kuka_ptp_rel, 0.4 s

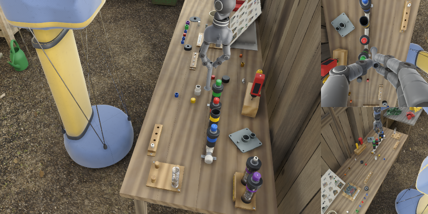R joints 112 45 -121 98 -74 15 -37, 786 -353 338, -4 1 -100, -100 4 4, 4, tips 0 -15 176, 15 9 177, -15 14 177. Torso joints 865. Base. Camera 720 -1337 1019, -11 70 -70, 99 16 0

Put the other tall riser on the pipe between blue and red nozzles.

PTP_REL {A1 -0.15, A2 2.13, A3 -1.97, A4 -8.29, A5 -0.79, A6 1.37, A7 -10.41}
GRIP(0.0)
